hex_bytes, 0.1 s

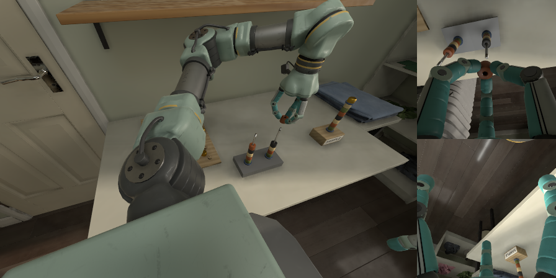R 406 324 49, 0 100 0, -38 0 92, 142, tips 0 -82 147, 71 41 147, -71 41 147. L 246 316 406, 0 100 0, 79 0 61, 17, tips 0 14 146, 15 -9 146, -15 -9 146. Base. Head 67 46. Camera 551, 0 72 70, 100 0 0

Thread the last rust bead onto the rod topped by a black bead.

8008008008008008000008008008008008008008008008007FE803848800800800FC3800800800800800800800800800800800800800800
